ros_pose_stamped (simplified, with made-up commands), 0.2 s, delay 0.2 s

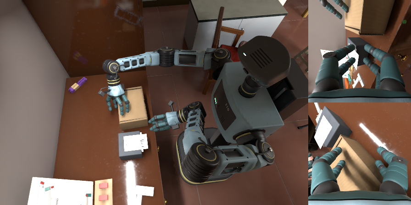R 603 -97 84, -2 60 -80, 68 -58 -46, 79, tips 19 -48 131, 19 47 131, -19 48 131, -19 -45 131. L 436 18 94, 89 2 -46, -46 -13 -88, 20, tips 19 18 131, 19 -18 131, -19 -18 131, -19 17 131. Base. Camera 475 381 944, -6 -50 -86, -99 11 0
right_pose: {position: {x: 0.6027, y: -0.0974, z: 0.0837}, orientation: {x: -0.881, y: -0.349, z: -0.106, w: 0.301}}
right_gripper: {position: 0.0789}
right_thumb: {thumb_x: 0.0187, thumb_y: -0.0478, thumb_z: 0.1313}
right_index: {index_x: 0.0186, index_y: 0.0474, index_z: 0.1314}
right_middle: {middle_x: -0.0186, middle_y: 0.0484, middle_z: 0.1307}
right_ring: {ring_x: -0.0186, ring_y: -0.0454, ring_z: 0.1313}
left_pose: {position: {x: 0.4355, y: 0.0183, z: 0.0939}, orientation: {x: -0.647, y: 0.560, z: -0.383, w: 0.349}}
left_gripper: {position: 0.0201}
left_thumb: {thumb_x: 0.0187, thumb_y: 0.0181, thumb_z: 0.1311}
left_index: {index_x: 0.0186, index_y: -0.0182, index_z: 0.1311}
left_middle: {middle_x: -0.0186, middle_y: -0.0182, middle_z: 0.1314}
left_ring: {ring_x: -0.0186, ring_y: 0.0174, ring_z: 0.1312}
base: {forward: 0.0000, left: 0.0000, turn_left: 0.000}

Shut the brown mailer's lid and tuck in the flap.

right_pose: {position: {x: 0.6031, y: -0.0960, z: 0.0766}, orientation: {x: -0.880, y: -0.353, z: -0.110, w: 0.299}}
right_gripper: {position: 0.0790}
right_thumb: {thumb_x: 0.0187, thumb_y: -0.0479, thumb_z: 0.1317}
right_index: {index_x: 0.0186, index_y: 0.0473, index_z: 0.1312}
right_middle: {middle_x: -0.0186, middle_y: 0.0475, middle_z: 0.1308}
right_ring: {ring_x: -0.0186, ring_y: -0.0434, ring_z: 0.1322}
left_pose: {position: {x: 0.4424, y: 0.0867, z: 0.0793}, orientation: {x: -0.600, y: 0.587, z: -0.381, w: 0.387}}
left_gripper: {position: 0.0181}
left_thumb: {thumb_x: 0.0187, thumb_y: 0.0172, thumb_z: 0.1311}
left_index: {index_x: 0.0186, index_y: -0.0169, index_z: 0.1310}
left_middle: {middle_x: -0.0186, middle_y: -0.0181, middle_z: 0.1315}
left_ring: {ring_x: -0.0186, ring_y: 0.0171, ring_z: 0.1312}
base: {forward: -0.0001, left: 0.0002, turn_left: 0.000}
